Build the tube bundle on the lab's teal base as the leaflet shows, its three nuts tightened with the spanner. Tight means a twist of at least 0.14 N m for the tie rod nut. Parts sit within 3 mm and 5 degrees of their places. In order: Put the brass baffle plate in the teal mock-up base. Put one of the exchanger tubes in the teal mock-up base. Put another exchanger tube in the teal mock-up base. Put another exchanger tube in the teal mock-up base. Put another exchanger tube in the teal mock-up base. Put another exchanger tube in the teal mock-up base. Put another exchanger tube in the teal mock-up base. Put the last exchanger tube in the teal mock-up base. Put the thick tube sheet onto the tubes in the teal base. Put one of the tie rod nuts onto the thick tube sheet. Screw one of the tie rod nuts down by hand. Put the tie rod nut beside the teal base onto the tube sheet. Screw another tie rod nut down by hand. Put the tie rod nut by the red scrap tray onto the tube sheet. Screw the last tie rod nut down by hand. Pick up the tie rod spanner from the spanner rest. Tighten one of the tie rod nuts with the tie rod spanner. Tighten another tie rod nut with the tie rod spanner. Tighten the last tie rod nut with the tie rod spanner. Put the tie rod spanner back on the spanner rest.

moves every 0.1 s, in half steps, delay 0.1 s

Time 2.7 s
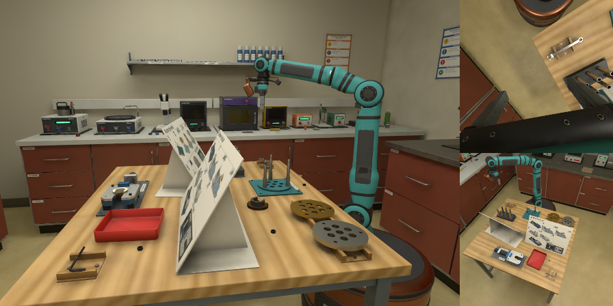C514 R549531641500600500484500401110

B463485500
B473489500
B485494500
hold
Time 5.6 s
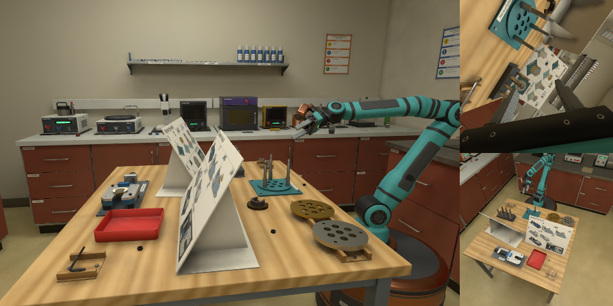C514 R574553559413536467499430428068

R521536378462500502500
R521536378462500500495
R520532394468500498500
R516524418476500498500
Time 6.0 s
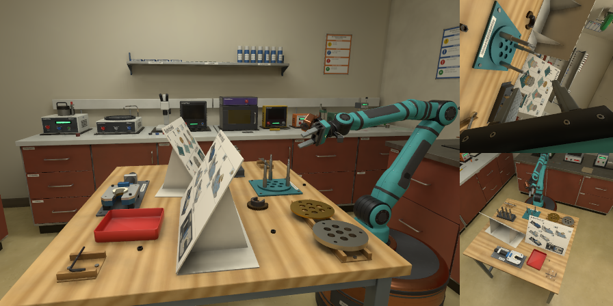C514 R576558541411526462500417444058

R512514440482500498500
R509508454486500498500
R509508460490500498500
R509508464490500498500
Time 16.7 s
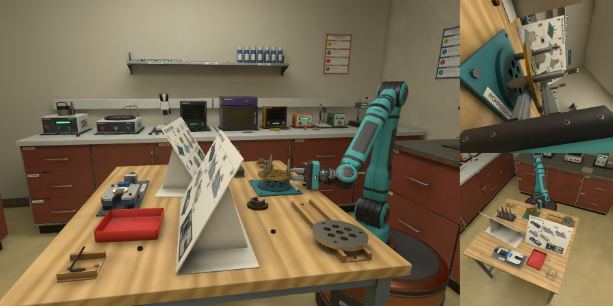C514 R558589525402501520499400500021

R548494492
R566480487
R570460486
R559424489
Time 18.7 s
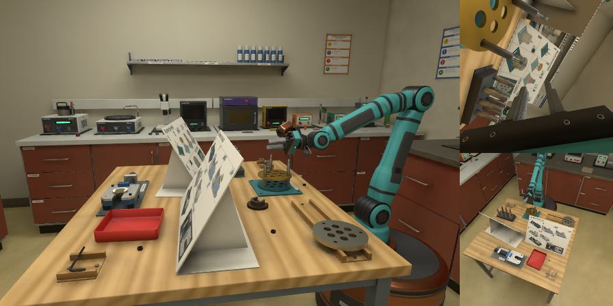C514 R540563547402508482506426433032

R437510569562500471500
R452506554551498478500
R464504542538498482500
R471502538532498485500
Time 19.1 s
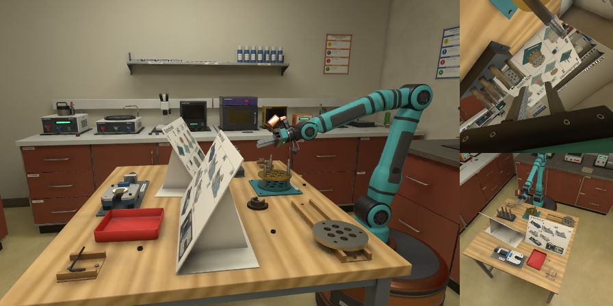C514 R530565556405527487498451413032

R471502537530498485503
R463502545537494479500
R452506554547488472500
R441506564555484466500
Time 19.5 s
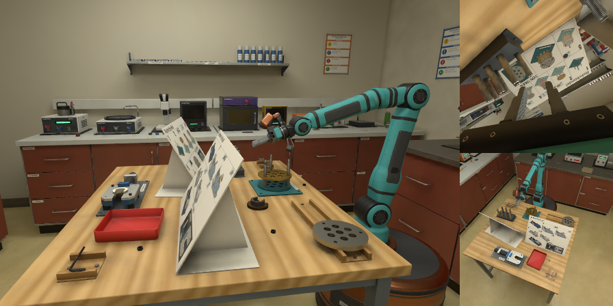C514 R524565563409540492496471404035

R437508569559480464500
R448506559549484469500
R468502540532490480500
hold
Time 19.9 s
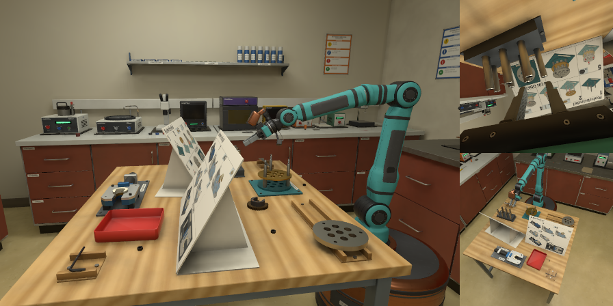C514 R516567572417555496502496400035

hold
hold
hold
hold
hold
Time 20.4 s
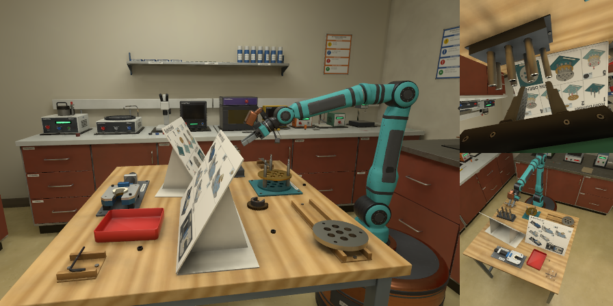C514 R515567573418557497503500400035

hold
R502498496
hold
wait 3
R494516500
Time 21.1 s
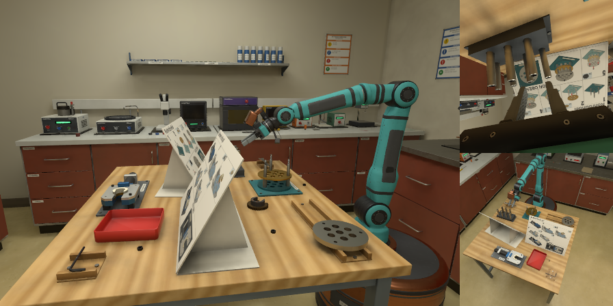C514 R515567573418557497503500400035

R484534502
R476550501
R472554501
R474544501
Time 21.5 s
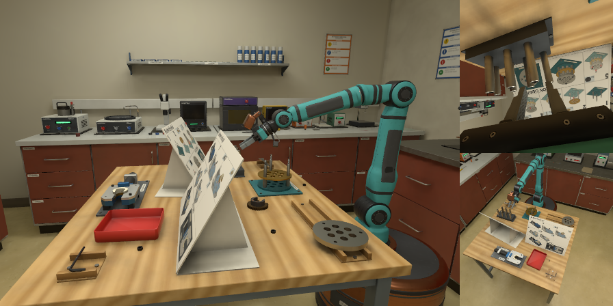C514 R512573573418558497503500400035

R478532499
R484520500
hold
hold
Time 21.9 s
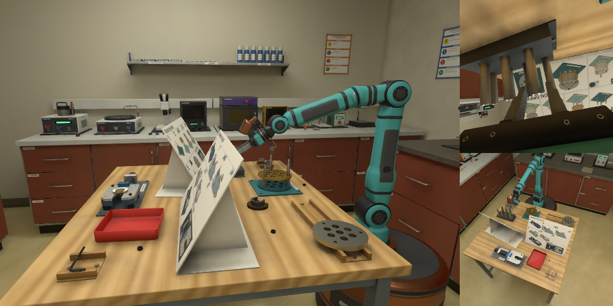C514 R508578573418558497503500400035

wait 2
R500498502
hold
R500498504
R500498502
hold
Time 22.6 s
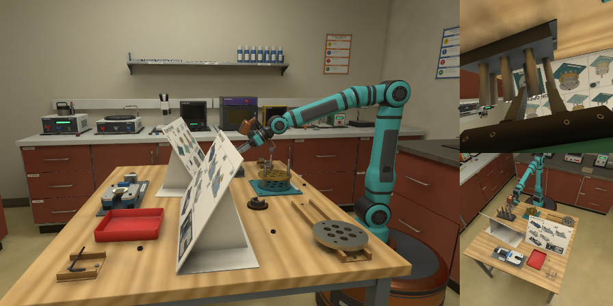C514 R508578573418557497503500400035

hold
R502498500500500500474
hold
hold
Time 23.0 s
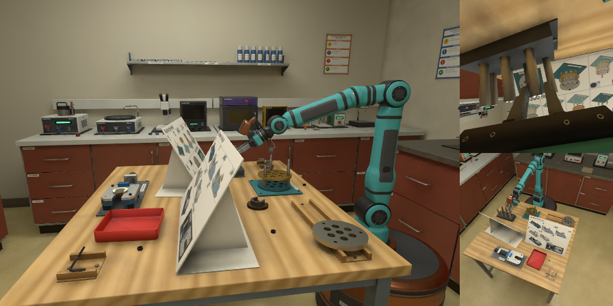C514 R508578573418558497503500400019

hold
R502494500
R502474500
R502448500
R502418500
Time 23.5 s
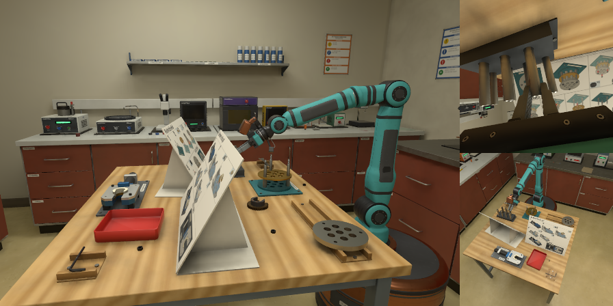C514 R508577573418558497503500400018

R504396500
R504376500
R504364496
R513364480500496500500
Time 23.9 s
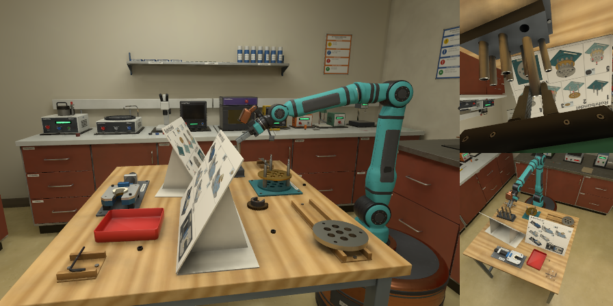C514 R508559573418558497503500400018

R523374459500494500500
R540402429500488500500
R556430402500482502500
R567458383500478502500
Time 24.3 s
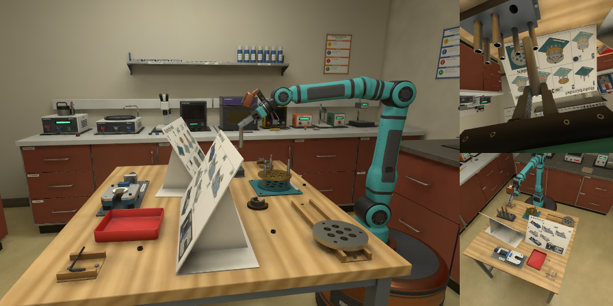C514 R513543565419558494508500400018

R572480373500476502500
R574490367500474502500
R575496365500472500500
R575498365500472500500
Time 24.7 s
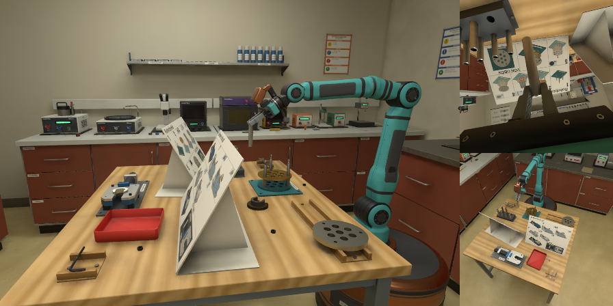C514 R522540548419557485518501402018

R574502368498472500500
R568514381498474500500
R557532400498476499500
R541566429
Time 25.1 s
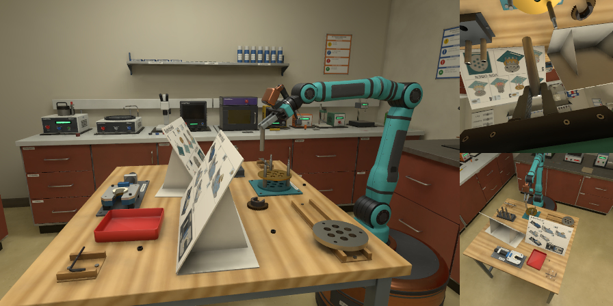C514 R533542527422557473533500406018

R525596458
R514608480
R507600492500498500500
R505568498
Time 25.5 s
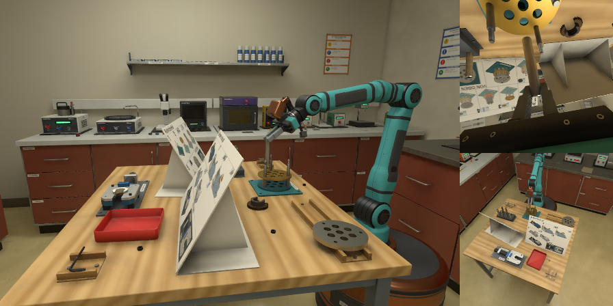C514 R536554522424557470537500407018

hold
hold
hold
R502500501
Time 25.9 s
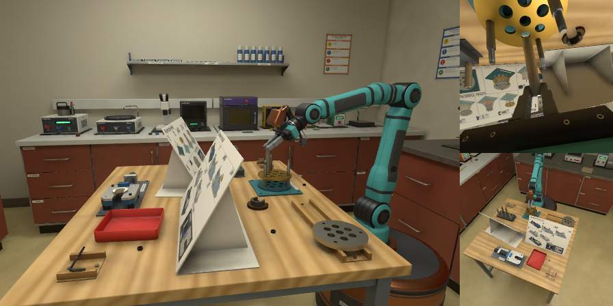C514 R536561521424557470537500407018

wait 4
R503498503
hold
hold
R502496501
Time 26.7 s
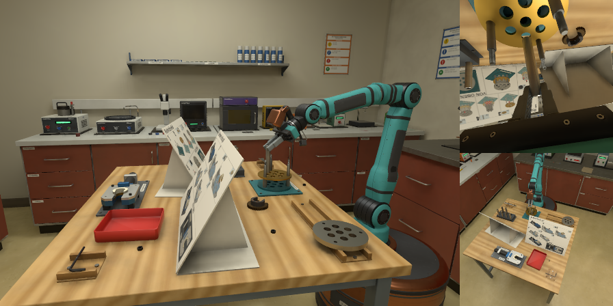C514 R536562522424557470537500407018

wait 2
R503506499
R501516498
R501530498
R500542500
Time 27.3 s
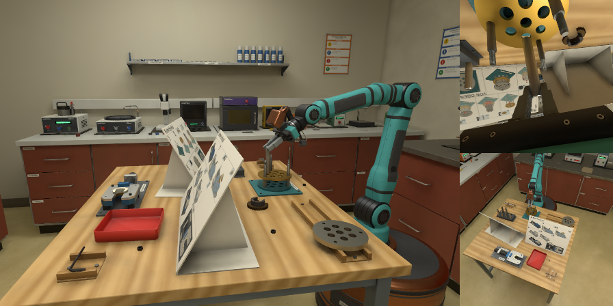C514 R536563521424557470537500407018

R502554501
R504562501
R504558501
R502546501
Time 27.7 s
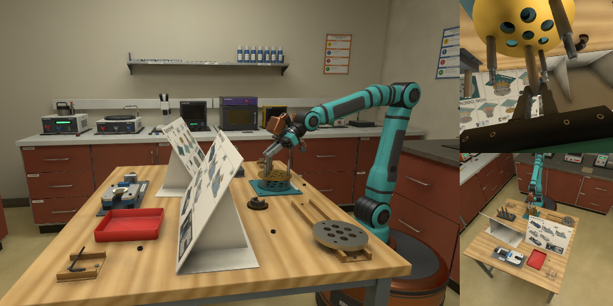C514 R536571521424557470537500407018

R502528501
hold
hold
hold
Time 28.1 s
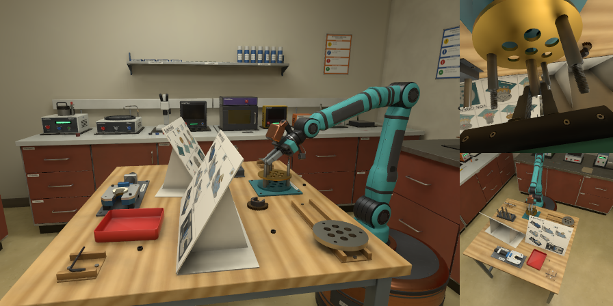C514 R536576521424557470537500407018

hold
R503498499500500500510
R503498499500500500505
hold
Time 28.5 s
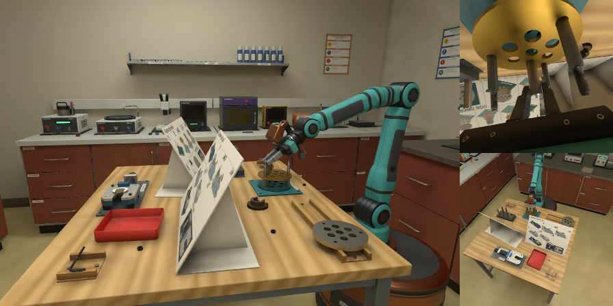C514 R536576521424557470537500407025

hold
R504494501
R511476504
R519452507
R526424510
